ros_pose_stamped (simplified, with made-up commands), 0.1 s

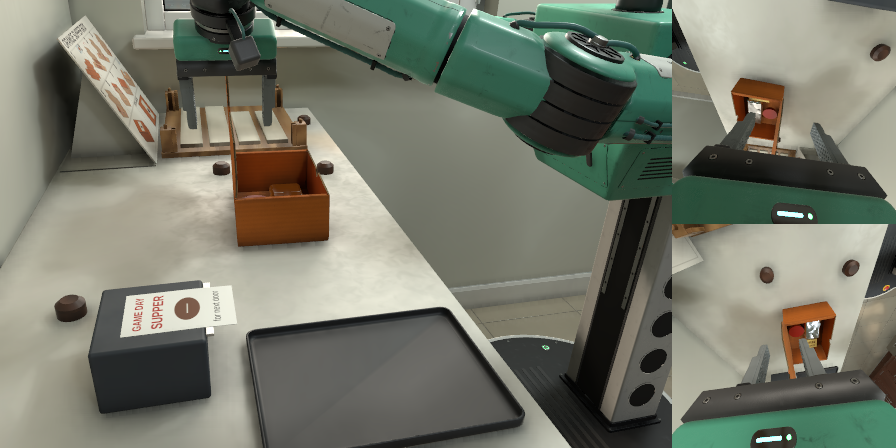R 733 -236 234, 2 38 -92, -100 5 0, 44. L 756 155 233, -2 -38 -92, 100 -4 -1, 82. Base. Camera 798 869 421, -22 -87 -43, -97 24 2
right_pose: {position: {x: 0.7330, y: -0.2360, z: 0.2343}, orientation: {x: -0.676, y: 0.711, z: 0.133, w: 0.142}}
right_gripper: {position: 0.0442}
left_pose: {position: {x: 0.7564, y: 0.1549, z: 0.2330}, orientation: {x: 0.707, y: 0.679, z: -0.144, w: 0.133}}
left_gripper: {position: 0.0821}
base: {forward: 0.0000, left: 0.0000, turn_left: 0.000}

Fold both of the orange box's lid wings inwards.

right_pose: {position: {x: 0.7343, y: -0.2314, z: 0.2234}, orientation: {x: -0.675, y: 0.712, z: 0.137, w: 0.136}}
right_gripper: {position: 0.0362}
left_pose: {position: {x: 0.7550, y: 0.1492, z: 0.2222}, orientation: {x: 0.700, y: 0.686, z: -0.148, w: 0.131}}
left_gripper: {position: 0.0421}
base: {forward: -0.0001, left: -0.0001, turn_left: 0.000}
